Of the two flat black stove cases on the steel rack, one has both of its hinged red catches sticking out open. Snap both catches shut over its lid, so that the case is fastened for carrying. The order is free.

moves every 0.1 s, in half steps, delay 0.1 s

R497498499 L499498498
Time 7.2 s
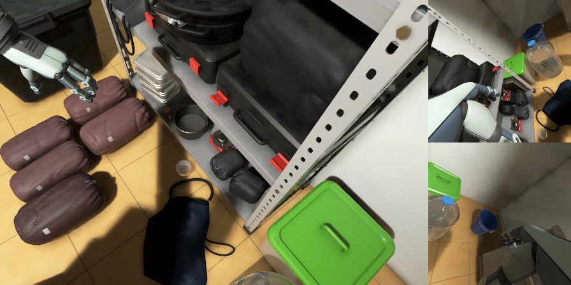C562 R474604169500600500599500488081t513490603i518589604m503590605r489590602e407530124 L434607332499600499401499512080t513510603i518411604m503411605r489410602e362555287

L504506500501496497500
L513520505505490491500
R499500498 L522538509506484484500
L532550511508478479500
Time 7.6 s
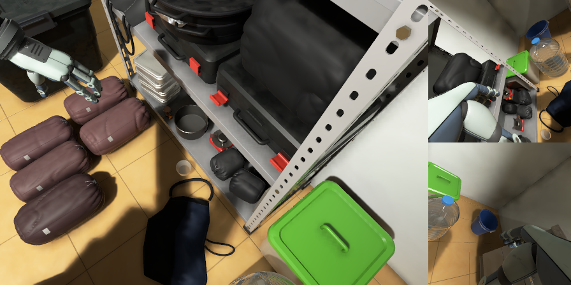C562 R474604169500600500599500488081t513490603i518589604m503590605r489590602e407530124 L438613333507600503400507503080t513510603i518411604m503411605r489410602e359561289

L539556512508474476500
L544558512509472473500
L544558514509472473500
L546560513510474475500
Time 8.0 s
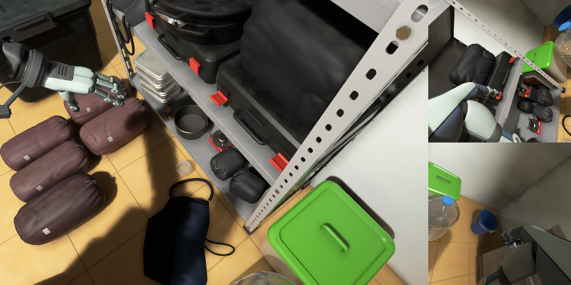C562 R474604169500600500599500488081t513490603i518589604m503590605r489590602e407530124 L447625336522597511404524487080t513510603i518411604m503411605r489410602e353575293

L547560515510474475500
L549558514510472475500
L549558514510472475500
L550560516510472475500
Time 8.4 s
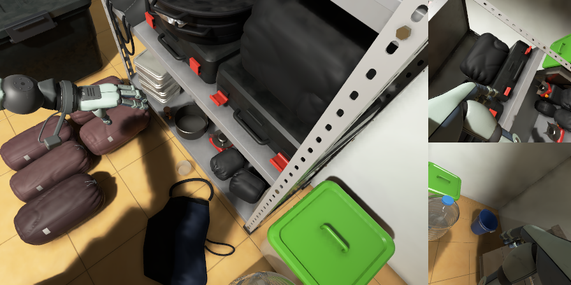C562 R474604169500600500599500488081t513490603i518589604m503590605r489590602e407530124 L459638340536590524414542471080t513510603i518411604m503411605r489410602e356588297

L551560518510472475500
L551558518510472475500
L552558520508474476500
L553560519508474474500
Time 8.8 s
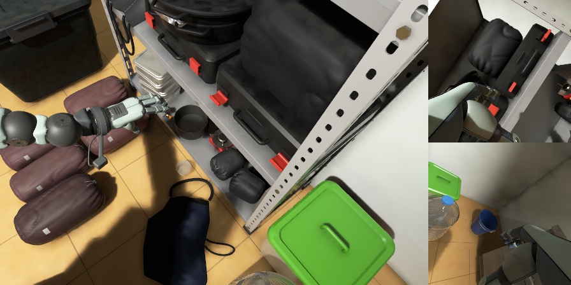C562 R474604169500600500599500488081t513490603i518589604m503590605r489590602e407530124 L472652346546579540433560457080t513510603i518411604m503410605r489410602e368597302

L553558519510472475500
L553556519510472475500
L546546518509476478500
L537534513507482483500
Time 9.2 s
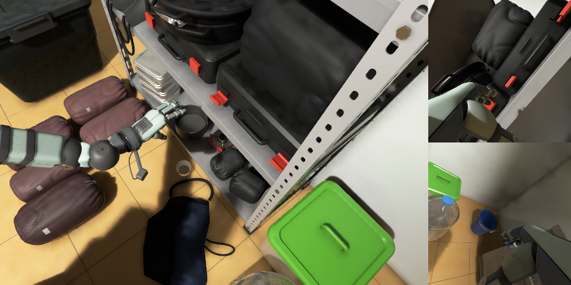C562 R474604169500600500599500488081t513490603i518589604m503590605r489590602e407530124 L482663350549569553451572451080t513510603i518411604m503410605r489410602e395601303

L521520508505490491500
L507506501503496496500
hold
hold
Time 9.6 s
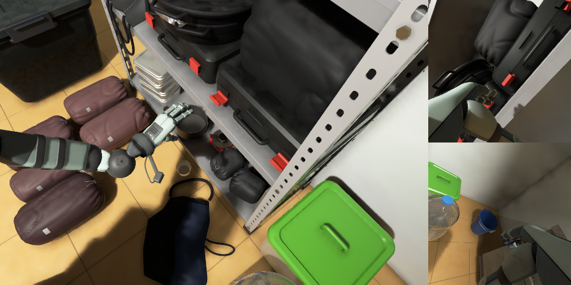C562 R474604169500600500599500488081t513490603i518589604m503590605r489590602e407530123 L486665351550565557457576451080t513510603i518411604m503410605r489410602e405602301

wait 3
L496496497
hold
hold
L502496499
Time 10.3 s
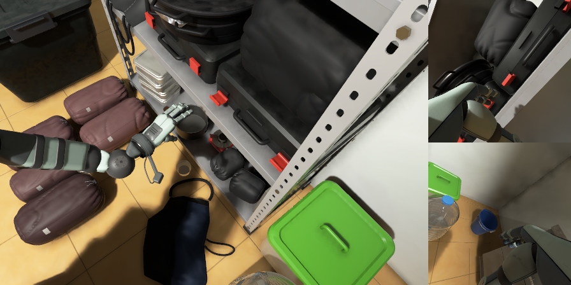C562 R474604169500600500599500488081t513490603i518589604m503590605r489590602e407530123 L485665351550566557457576451080t513510603i518411604m503410605r489410602e404602301

L518500500
L538506502
L553510504
L557510508
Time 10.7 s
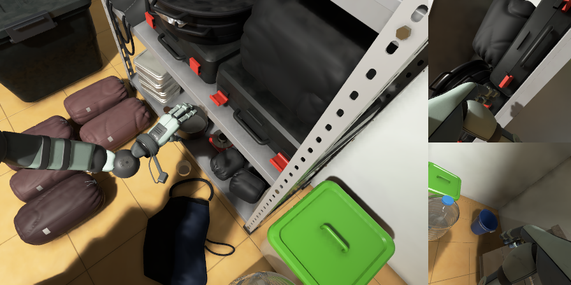C562 R474604169500600500599500488081t513490603i518589604m503590605r489590602e407530124 L491666352550565557457576451080t513510603i518411604m503410605r489410602e412603298

L548508513
L536502516
L524488513
L512476507
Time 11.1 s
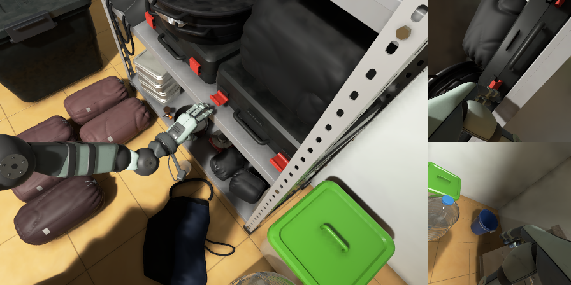C562 R474604169500600500599500488081t513490603i518589604m503590605r489590602e407530124 L501668355550565557457576451080t513510603i518411604m503410605r489410602e420606294

L504468505
L501468502498500501500
L502466499496500502500
L503468501496500502500
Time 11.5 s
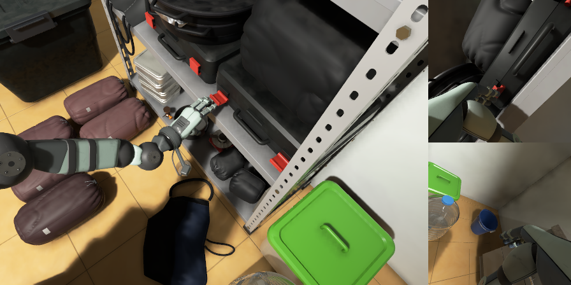C562 R474604169500600500599500488081t513490603i518589604m503590605r489590602e407530123 L502663356549566556456575450080t513510603i518411604m503413606r489410602e417603296

L504470503495500504500m500496500
L504472505494500505500m500496499
L507474505494500505500i500497499
L509478505494500505500
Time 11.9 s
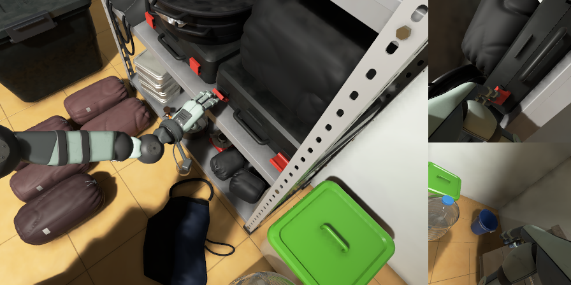C562 R474604169500600500599500488081t513490603i518589604m503590605r489590602e407530123 L504657357546571553453571447080t513510603i518413605m503410605r489410602e414600298

L512482507494500505500
L511486508495500504500i500496498m500501500
L506492504
Li501498499
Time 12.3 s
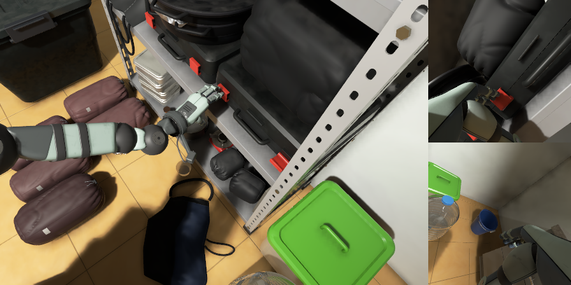C562 R474604169500600500599500488081t513490603i518589604m503590605r489590602e407530124 L506654358544574551452567444080t513510603i517414605m503409605r489410602e415599297

L500498500i501496499
Li502495498
L496500497498502501500i502494498
L482502486500508500500i502493498
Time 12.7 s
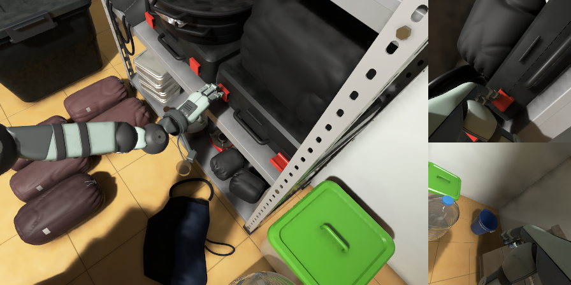C562 R474604169500600500599500488081t513490603i518589604m503590605r489590602e407530124 L506654358545574551452568444080t513510603i517413605m503410605r489410602e415599298

L466504470502514499500
L453508452504518498500i500501500
L457510434503520496500i499502501
L483514422505516496500
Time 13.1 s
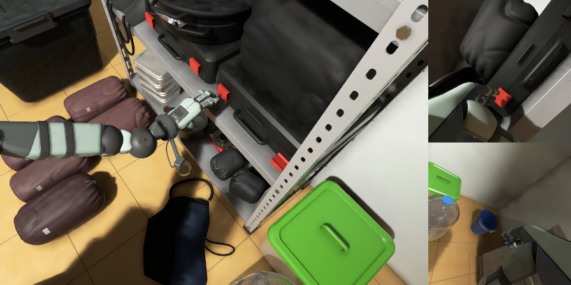C562 R474604169500600500599500488081t513490603i518589604m503590605r489590602e407530123 L499656351550573547446569451080t513510603i518411604m503410605r489410602e402600302

L511518415505510496500
L536522414503506496500
L553520415502502495500e575502475
L562520415504500494500e581510466
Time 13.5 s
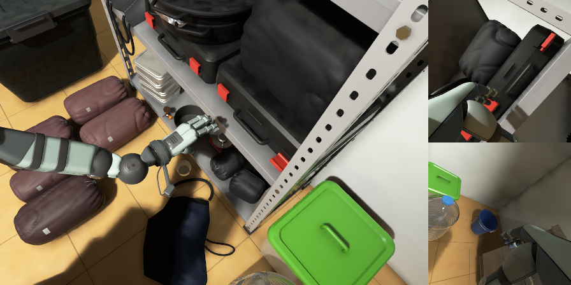C562 R474604169500600500599500488081t513490603i518589604m503590605r489590602e407530123 L505661330556569545446572456080t513510603i518411604m503410605r489410602e411600299

L561522418
L561520418503500496500
L558518421505500496500
L547514436
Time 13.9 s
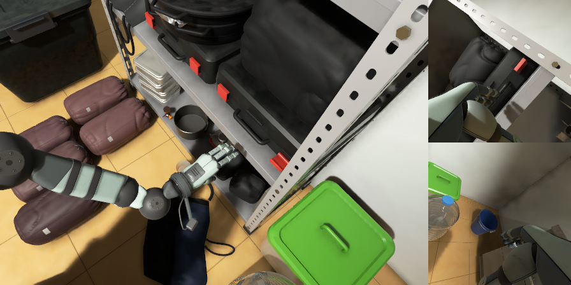C562 R474604169500600500599500488081t513490603i518589604m503590605r489590602e406530124 L517665315558567546448574458080t513510603i518411604m503410605r489410602e427603290

L531510454501500497500
L515502475
hold
hold
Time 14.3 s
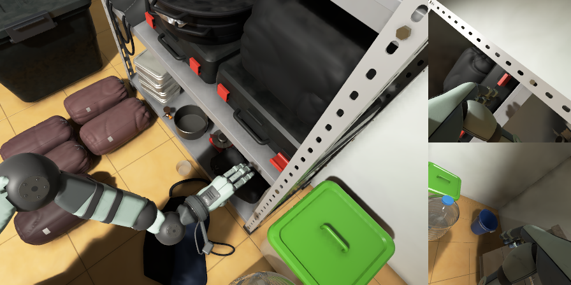C562 R474604169500600500599500488081t513490603i518589604m503590605r489590602e406530124 L524667307559566547449576459080t513510603i518411604m503410605r489410602e432605287

L498498501
hold
L502498499
L522498494
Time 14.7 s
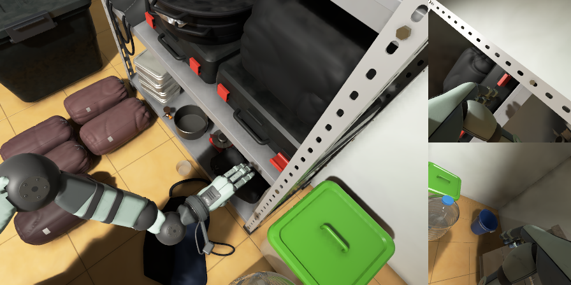C562 R474604169500600500599500488081t513490603i518589604m503590605r489590602e406530124 L524667307559566547449575459080t513510603i518411604m503410605r489410602e432605286

L543500493
L553502495
L551502500
L542496509
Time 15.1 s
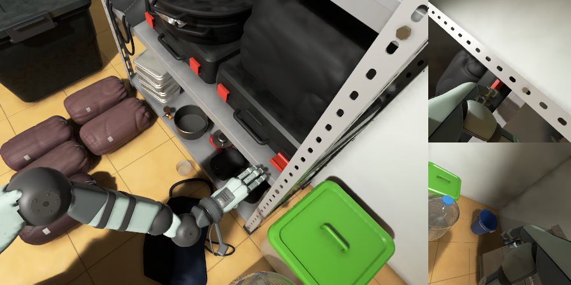C562 R474604169500600500599500488081t513490603i518589604m503590605r489590602e406530124 L535668307559566547449575459080t513510603i518411604m503410605r489410602e438609280

L528486513
L513474509
L504466503
L501464502501500502500m500499500
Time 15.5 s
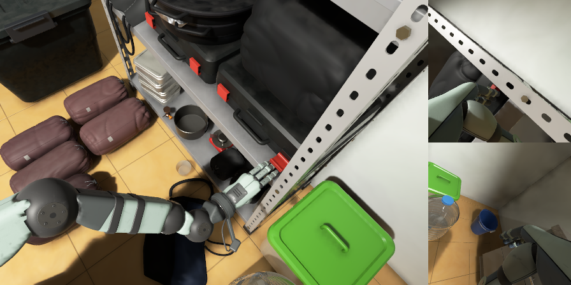C562 R474604169500600500599500488081t513490603i518589604m503590605r489590602e406530124 L539665309559566547449575459080t513510603i518411604m503414606r490411603e439609279

L502462504499500503500
L503460505496500502500m500494500r500497499
L505460506495500504500m500493499r500496499e491490513
L509466509495500507500m500492499e495488507
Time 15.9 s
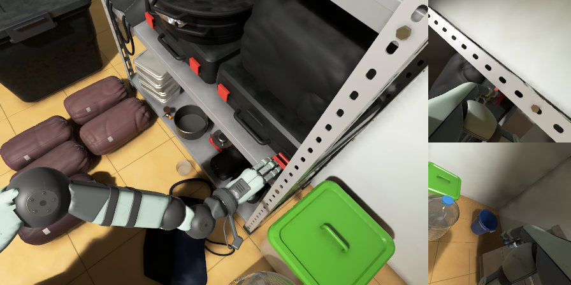C562 R474604169500600500599500488081t513490603i518589604m503590605r489590602e406530123 L540659309556569545446572457080t513510603i518413605m503414606r490412603e437605282

L510470511495500507500i500497499m500492498r500496499e499488503
L512474512494498505500m500492498
L512480512495498504500m500492498r499496499
R497498499 L507486510i500496498
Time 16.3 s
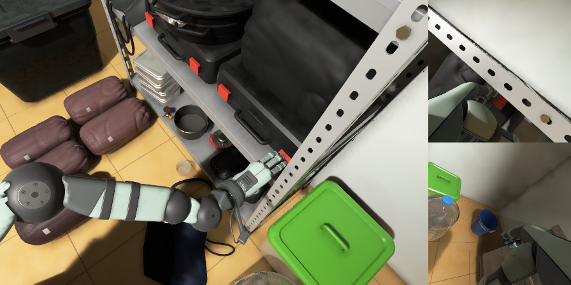C562 R474604169500600500599500488081t513490603i518589604m503590605r489590602e406530124 L542655311552574542442567454080t513511603i518412605m504411605r490410602e438603282

L501490506500500500500m499492498r499497499
hold
L499492503i500498499
Li500499500r500497499
L503494507
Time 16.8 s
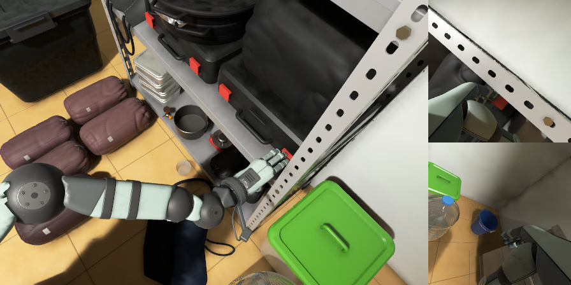C562 R474604169500600500599500488081t513490603i518589604m503590605r489590602e406530124 L542655311552574542442567454080t513511603i518413605m504411605r489410602e438603282

L507494510
Lm499493499r500498499
hold
L499498503r500502500
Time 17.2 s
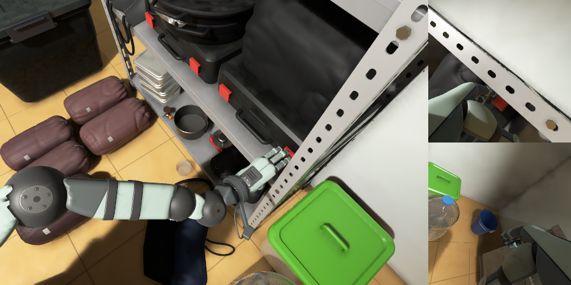C562 R474604169500600500599500488081t513490603i518589604m503590605r489590602e406530124 L544655312552574542442567454080t513511603i518411604m504409605r489407601e439603281

Lr500502501
Lr500502501
L496498500m499495499
L481496487
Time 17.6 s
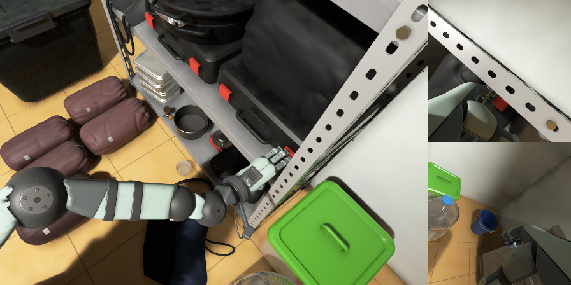C562 R474604169500600500599500488081t513490603i518589604m503590605r489590602e406530124 L544655312553574542442567454080t513510603i518411604m504409605r490409602e439603281

L460492472
L442488457m500502501
L428484452m500505501
L417476451
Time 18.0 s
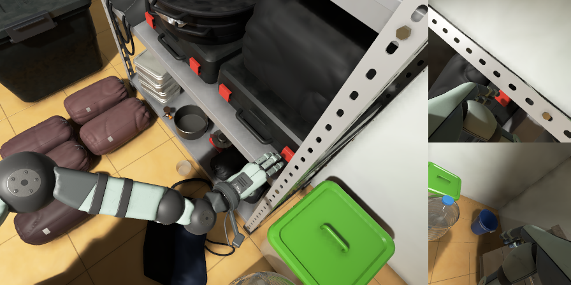C562 R474604169500600500599500488081t513490603i518589604m503590605r489590602e406530124 L534653306552574542442567454080t513510603i518411604m503406605r490410602e430599289

L414468455
L427472464
L447480477
L472488487
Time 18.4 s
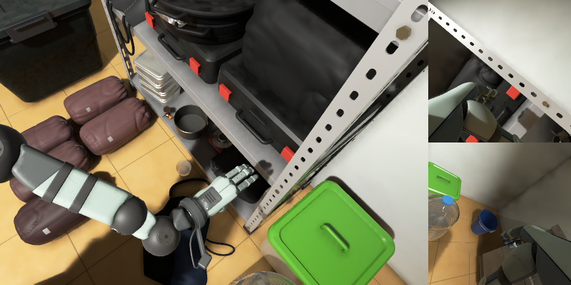C562 R474604169500600500599500488081t513490603i518589604m503590605r489590602e406530124 L517648297552574542442567454080t513510603i518411604m503410605r490410602e418596296

hold
L497498499
hold
hold
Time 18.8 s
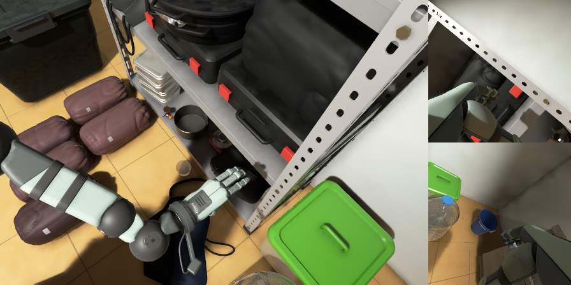C562 R474604169500600500599500488081t513490603i518589604m503590605r489590602e406530124 L516647296552574542442567454080t513510603i518411604m503410605r490410602e417596296

hold
L499498498
hold
hold
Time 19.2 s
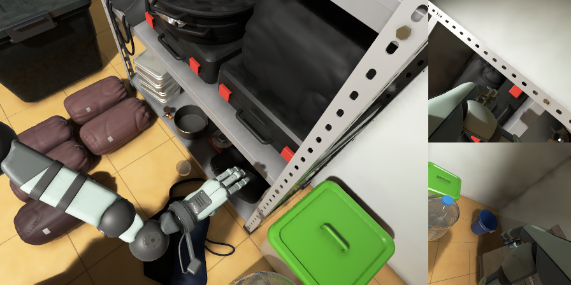C562 R474604169500600500599500488081t513490603i518589604m503590605r489590602e406530124 L516647296552574542442567454080t513510603i518411604m503410605r490410602e418596296

hold
hold
hold
hold
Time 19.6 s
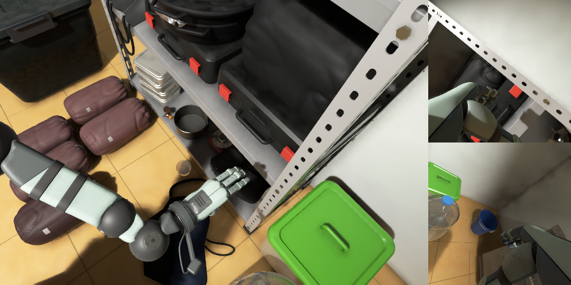C562 R474604169500600500599500488081t513490603i518589604m503590605r489590602e406530124 L516647296552574542442567454080t513510603i518411604m503410605r490410602e418596296

done
